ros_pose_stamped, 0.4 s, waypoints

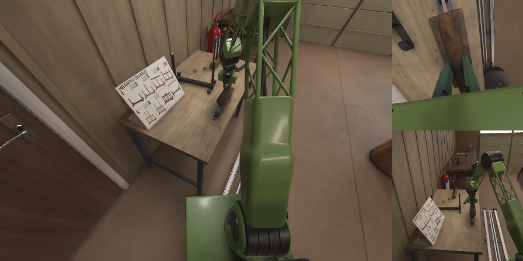R 849 -69 857, 7 -12 -99, -51 -86 7, 21. Base. Camera 16 189 1488, 62 -4 -78, -6 -100 0
pose: {position: {x: 0.8487, y: -0.0692, z: 0.8574}, orientation: {x: 0.962, y: -0.262, z: 0.051, w: 0.049}}
gripper: {position: 0.0212}
base: {forward: 0.0000, left: 0.0000, turn_left: 0.000}

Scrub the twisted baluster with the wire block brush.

pose: {position: {x: 0.8004, y: -0.0409, z: 0.8523}, orientation: {x: 0.962, y: -0.262, z: 0.052, w: 0.050}}
gripper: {position: 0.0005}
base: {forward: 0.0001, left: -0.0001, turn_left: 0.000}
